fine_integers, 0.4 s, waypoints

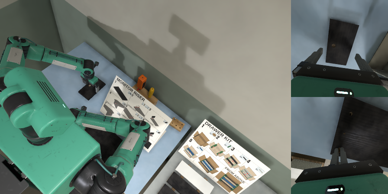R 249 160 41, 1 0 -100, 43 -90 1, 6. L 517 331 56, 0 -1 -100, 5 -100 1, 110. Base. Camera 14 -324 1378, 45 22 -86, 63 -77 14
24928,15999,4129,30596,6884,72,635,51654,33073,5597,31324,819,6,10970,0,0,0

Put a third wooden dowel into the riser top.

24928,15999,2929,30643,6890,35,0,51654,33081,5595,31332,818,2,10970,-12,-41,0
